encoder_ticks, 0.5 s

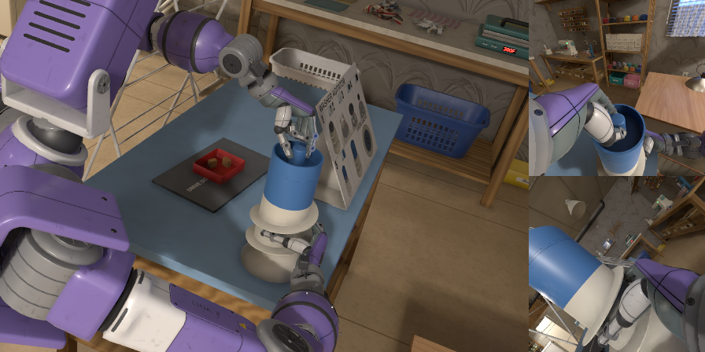R joints 92 25 -96 71 -141 -30 -65, 571 103 116, -24 97 -2, 97 24 9, 96, tips 14 -14 122, 20 103 125, 4 100 127, -13 116 116. L joints 142 57 -103 108 90 -46 61, 561 120 287, 0 -51 -86, -100 7 -4, 11, tips 16 -30 123, 15 -67 125, 6 -45 63, -10 -43 56. Torso joints 398. Base. Camera 37 -702 807, 42 75 -52, 91 -39 17
3099,2331,955,2857,443,1707,1306,96,14,-14,122,20,103,125,4,100,127,-13,116,116,3663,2699,881,3275,3078,1525,2739,11,16,-30,123,15,-67,125,6,-45,63,-10,-43,56,398,0,0,2048

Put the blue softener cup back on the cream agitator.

3100,2330,955,2856,442,1706,1306,87,14,-2,125,20,100,125,4,95,127,-13,115,116,3662,2694,882,3270,3082,1513,2737,0,18,-51,116,19,-45,116,6,-45,63,-10,-43,56,398,0,0,2048
